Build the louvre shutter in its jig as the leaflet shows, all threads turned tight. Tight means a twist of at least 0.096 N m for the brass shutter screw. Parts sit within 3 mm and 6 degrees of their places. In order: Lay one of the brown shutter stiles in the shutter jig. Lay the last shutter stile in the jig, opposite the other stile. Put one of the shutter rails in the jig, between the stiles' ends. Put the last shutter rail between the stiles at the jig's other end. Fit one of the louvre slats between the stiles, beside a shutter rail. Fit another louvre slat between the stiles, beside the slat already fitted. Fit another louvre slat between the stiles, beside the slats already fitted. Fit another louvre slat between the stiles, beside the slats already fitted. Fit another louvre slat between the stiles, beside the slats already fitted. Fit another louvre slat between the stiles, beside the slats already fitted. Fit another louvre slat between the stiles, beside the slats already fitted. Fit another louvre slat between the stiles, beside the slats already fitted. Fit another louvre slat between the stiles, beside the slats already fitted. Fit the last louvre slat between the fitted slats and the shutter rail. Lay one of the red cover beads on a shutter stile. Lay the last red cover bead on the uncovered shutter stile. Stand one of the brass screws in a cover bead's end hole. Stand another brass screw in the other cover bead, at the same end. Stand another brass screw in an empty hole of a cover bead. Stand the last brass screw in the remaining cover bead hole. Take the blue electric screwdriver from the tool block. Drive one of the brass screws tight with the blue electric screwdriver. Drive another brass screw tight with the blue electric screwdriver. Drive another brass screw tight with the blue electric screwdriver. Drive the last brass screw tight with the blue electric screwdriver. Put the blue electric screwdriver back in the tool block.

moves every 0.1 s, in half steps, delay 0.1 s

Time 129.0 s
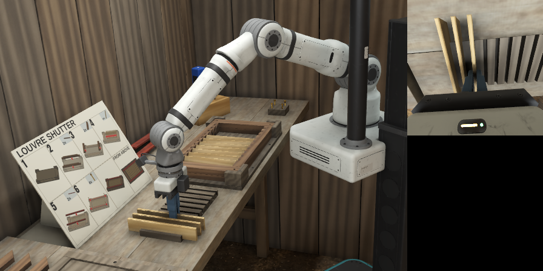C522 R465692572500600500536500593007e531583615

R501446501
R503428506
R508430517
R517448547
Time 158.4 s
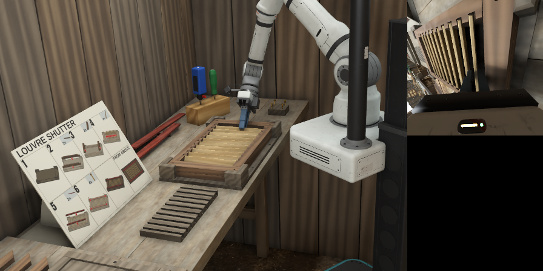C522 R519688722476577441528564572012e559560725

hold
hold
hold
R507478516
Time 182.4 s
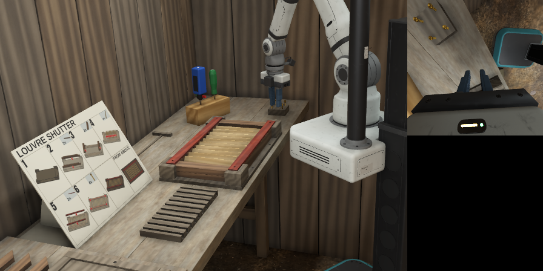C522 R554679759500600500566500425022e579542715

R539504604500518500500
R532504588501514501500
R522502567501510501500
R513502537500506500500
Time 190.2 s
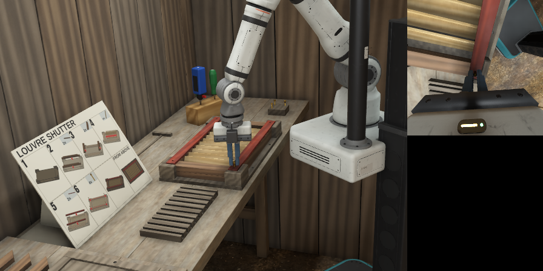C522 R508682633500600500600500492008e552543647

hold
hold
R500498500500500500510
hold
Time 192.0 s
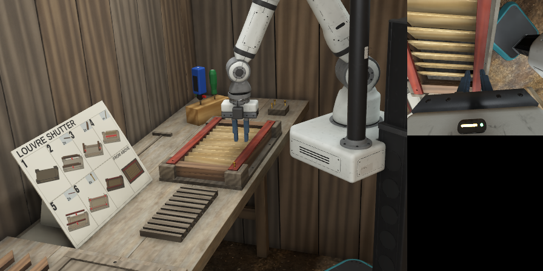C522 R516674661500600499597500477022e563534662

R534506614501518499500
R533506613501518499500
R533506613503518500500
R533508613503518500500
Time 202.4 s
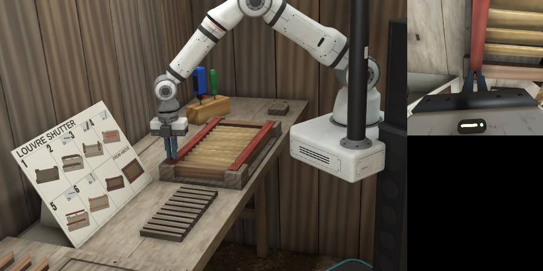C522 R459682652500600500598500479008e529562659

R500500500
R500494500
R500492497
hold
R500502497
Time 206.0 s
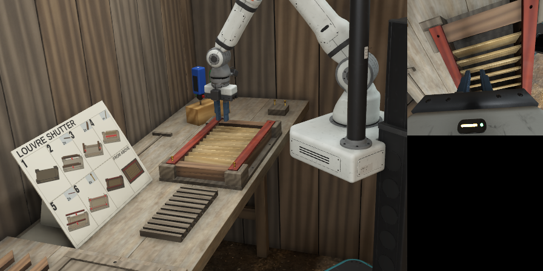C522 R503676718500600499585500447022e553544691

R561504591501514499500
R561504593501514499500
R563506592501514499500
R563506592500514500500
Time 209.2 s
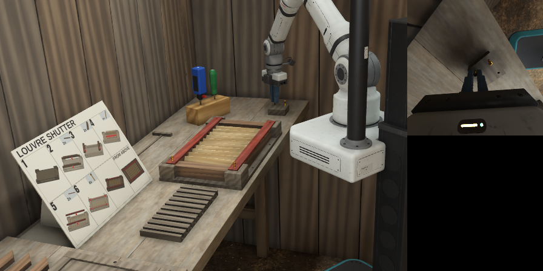C522 R557689799499600500555500416008e580563740

hold
hold
R500474500
R499450499
R496436484500498500500
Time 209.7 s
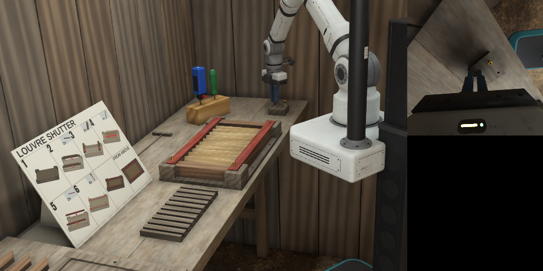C522 R557688799500600500555500416008e580562739

R495440463499496499500
R489456436499494499500
R484474410500492500500
R483486398500490500500
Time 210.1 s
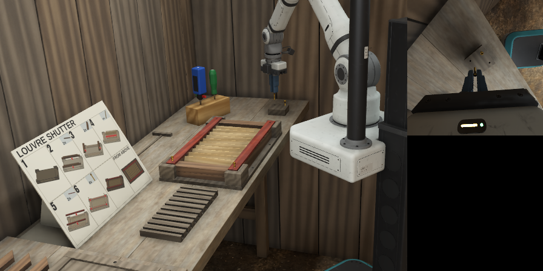C522 R556676793500600500557500418008e581553731

R481490396500488500500
R481492396500488500500
R481494396497490500500
R483494395497490500500
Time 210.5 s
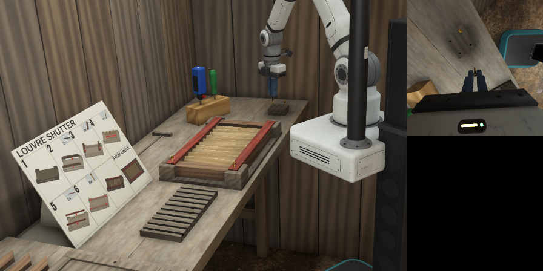C522 R552674771500600501563501422008e580543718

R483494398499490501500
R483492398500490500500
R481492396500488500500
R481494396500488500500
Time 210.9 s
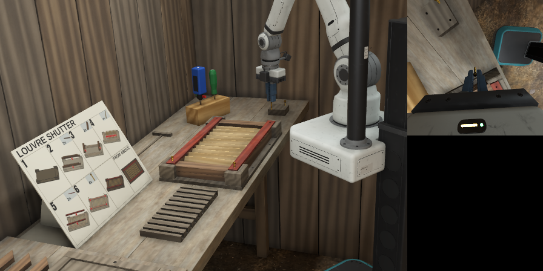C522 R549672750500600500568500427008e579537707

R483494401499490501500
R486494416497492500500
R490496438497494500500
R494498467
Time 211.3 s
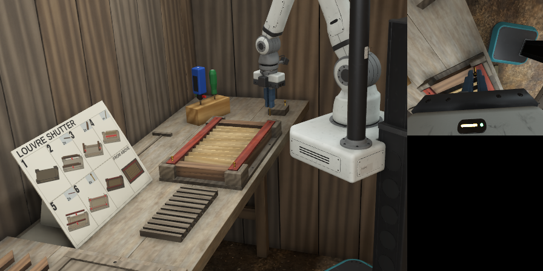C522 R545671730500600500574500432008e579533696

hold
R500500500500500500500
hold
hold
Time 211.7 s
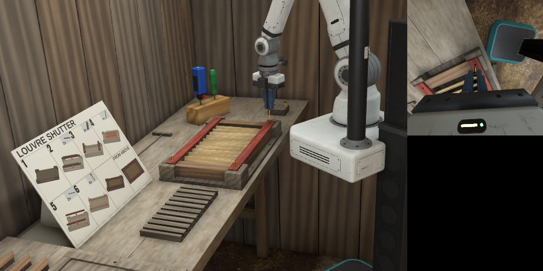C522 R545671726500600500575500433008e579532693

R501510501
R503518503
R501520501
R500514500
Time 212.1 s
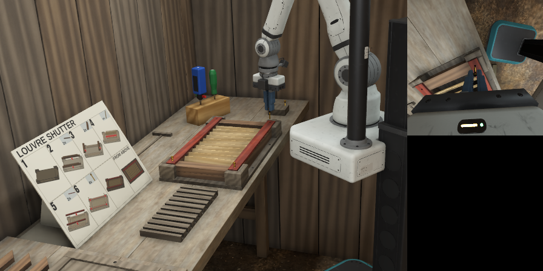C522 R545673726500600500575500434008e577533695

R501512499
R500510500
R500506500
hold
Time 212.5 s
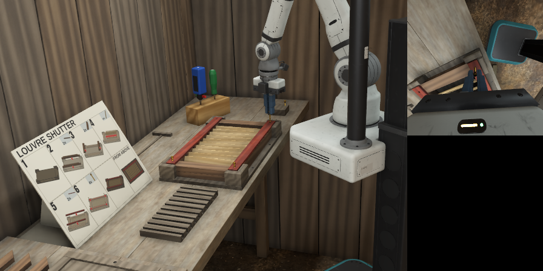C522 R545675726500600500575500434008e576534697

hold
hold
R500508500
R500516500
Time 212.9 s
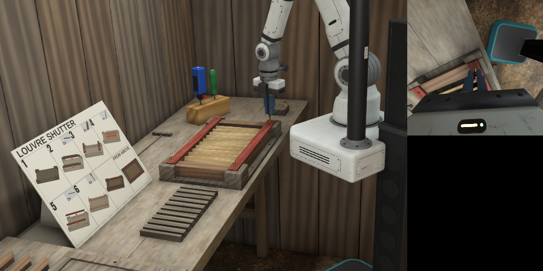C522 R545676726500600500575500434008e575534697

R500522500
R500524500
R501520499
R500516500
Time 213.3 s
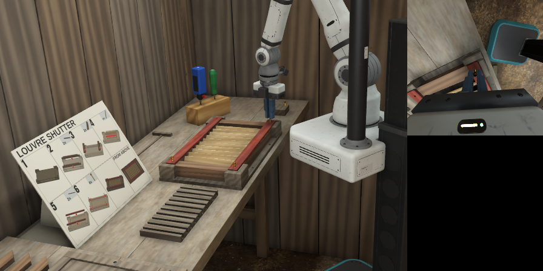C522 R545681726500600500575500433008e573536700

R500510500
R500508500
hold
hold
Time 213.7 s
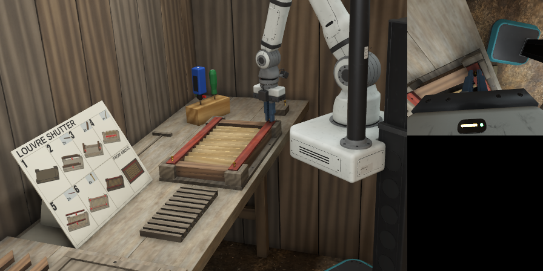C522 R545683726500600500575500434008e571538701

hold
R500498500500500500510
hold
hold
hold
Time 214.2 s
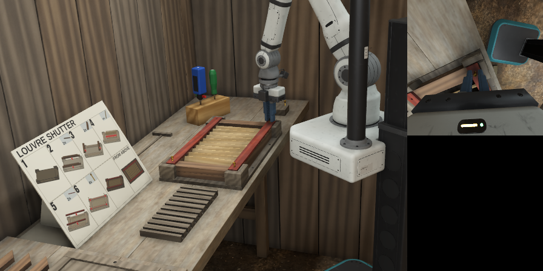C522 R545683726500600500575500434017e571538702

hold
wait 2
R501472504500500500504
R504450513
R513448537501504501500
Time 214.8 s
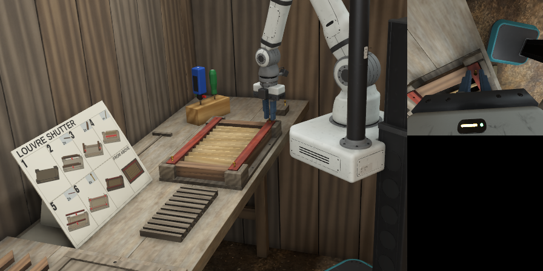C522 R545679727500600500575500434018e572537700

R524468566500508500500
R529490591500512500500
R534506600500514500500
R537512603500514500500
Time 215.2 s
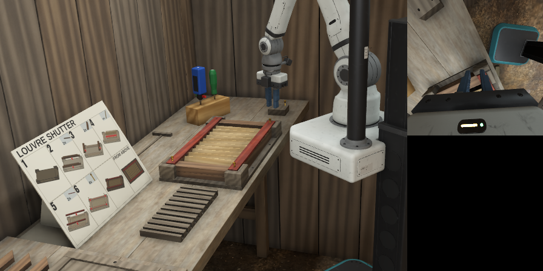C522 R549674738500600500571500430022e579535702

R536512604501512499500
R534512606501512499500
R536512604501512499500
R536512604500514500500
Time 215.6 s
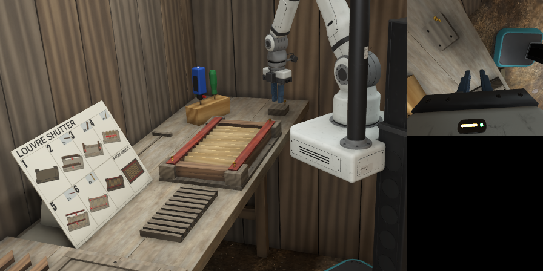C522 R557676762500600500563500423022e581540714

R536512604500514500500
R536512604501514499500
R533510601501512499500
R528508584501510499500
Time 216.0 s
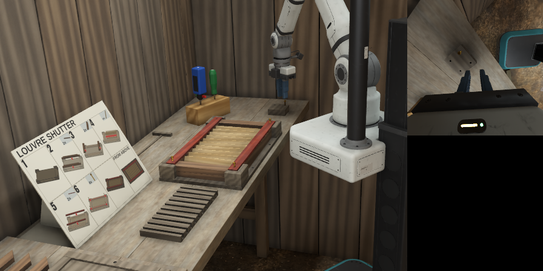C522 R564679784500600499556500417022e585548727

R521506563501508501500
R512504536
hold
R500500500501500499500
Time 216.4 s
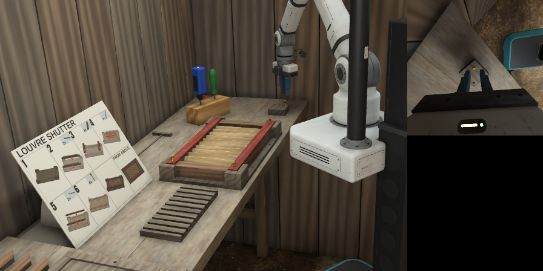C522 R568680795499600500552500414022e587554734

hold
hold
R499518501500500500496
R497538500
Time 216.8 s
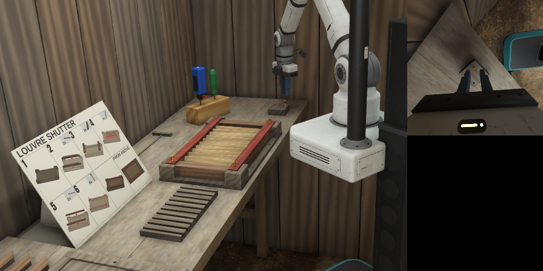C522 R568680795500600500552500414022e587554734

R497546500
R499536501
R500520500
hold
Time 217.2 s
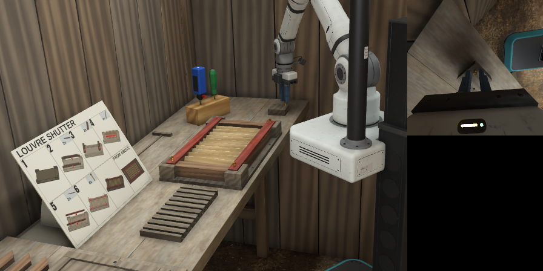C522 R567688795500600500552500414018e585558738

hold
R500500500500500500482
R500500500
hold
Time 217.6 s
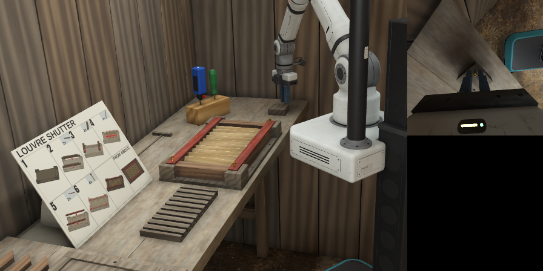C522 R567689795500600500552500414014e585559738

hold
hold
hold
R500474500
R497448497
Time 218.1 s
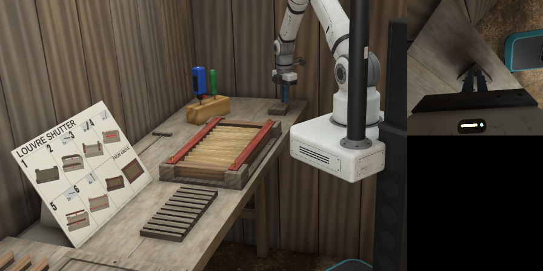C522 R567689795500600500552500414008e585559738

R486434488500498500500
R469440477500496500500
R444458462500494500500
R425476447500492500500
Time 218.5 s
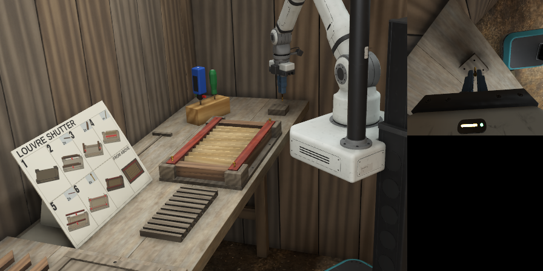C522 R563677792500600500553500415008e585552732

R412488440500492500500
R412492440499492501500
R414494439499492501500
R412494440499490501500
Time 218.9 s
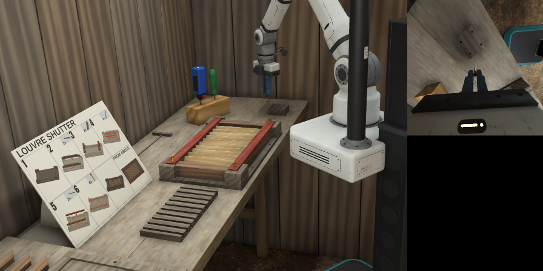C522 R546674780500600500558500419008e578549724

R411494438500490500500
R412494437500492500500
R414494439500492500500
R414494439499490501500
